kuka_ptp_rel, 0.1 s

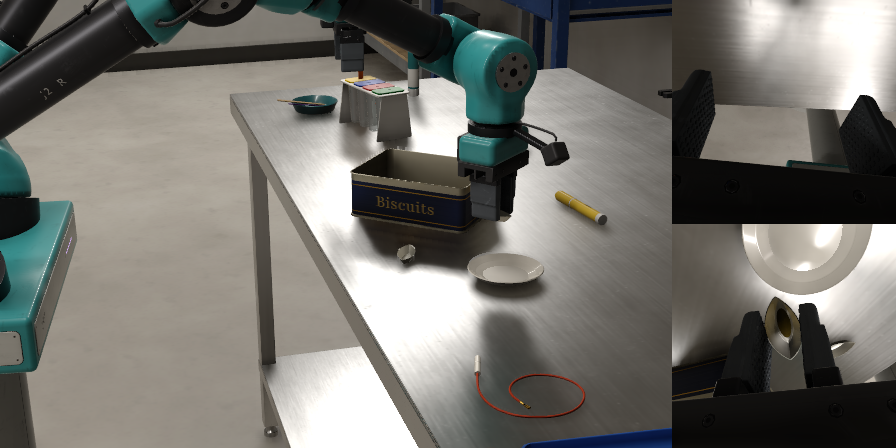R joints -8 52 71 -23 62 63, 765 -216 85, 0 0 -100, -69 -72 0, 24. L joints -1 30 94 -24 59 13, 638 343 172, 0 0 -100, 0 -100 0, 94. Camera 426 -1590 589, 9 93 -35, 99 -10 -2

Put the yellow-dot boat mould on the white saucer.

R: PTP_REL {A1 0.96, A2 0.58, A3 -0.39, A4 -0.03, A5 -0.46, A6 2.67}
R: GRIP(20.0)
